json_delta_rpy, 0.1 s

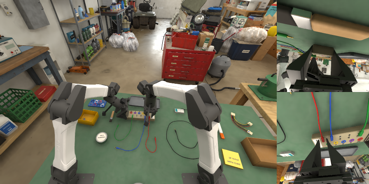R 390 -72 44, 26 -3 -96, 9 100 -1, 22. L 429 81 13, -5 -70 -71, 100 -7 0, 60. Camera -76 0 654, 75 0 -66, 0 -100 0

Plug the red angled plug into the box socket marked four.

{"left": {"grip": 0.66}}
